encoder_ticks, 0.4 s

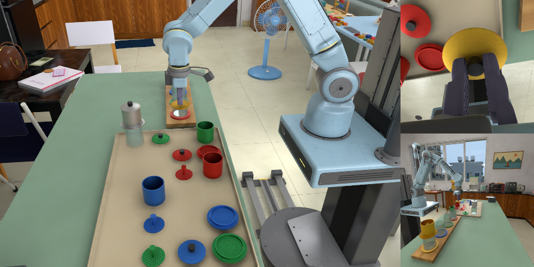R joints 14 30 16 105 -26 54 -6, 552 -25 976, 0 -1 -100, -1 -100 1, 14. Torso joints 518. Base. Camera 587 881 1428, -9 -84 -54, -99 11 0
2210,2390,2226,3238,1757,2666,1974,14,518,0,0,2048

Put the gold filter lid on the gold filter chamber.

2332,2395,2213,3191,1756,2712,1813,0,518,0,0,2048
